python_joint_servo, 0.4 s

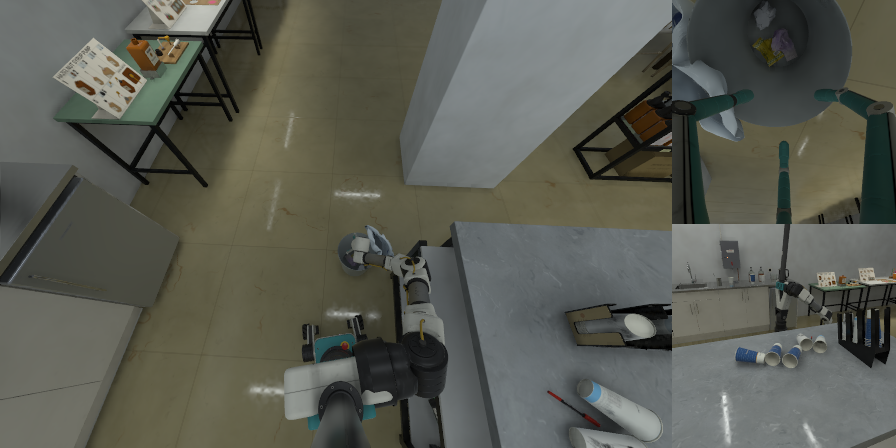R joints 55 27 -106 61 39 -34 11, 652 -217 384, 34 -1 -94, 48 86 16, 91, tips 0 -52 199, 45 26 200, -45 26 200. Torso joints 261. Base. Head -9 63. Camera 143 -16 1764, 44 -7 -89, -15 -99 0
arm.servo_j([0.959, 0.476, -1.844, 1.059, 0.673, -0.598, 0.198])
arm.gripper.move(0.091)
arm.move_thumb(0.000, -0.052, 0.199)
arm.move_index(0.045, 0.026, 0.200)
arm.move_middle(-0.045, 0.026, 0.200)
torso.move(0.261)
base.move(0.000, 0.000, 0.000)
head.move(-0.152, 1.101)

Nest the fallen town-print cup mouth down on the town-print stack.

arm.servo_j([1.160, 0.705, -1.836, 1.529, 0.843, -0.885, 0.214])
arm.move_middle(-0.045, 0.026, 0.199)
head.move(-0.152, 1.098)
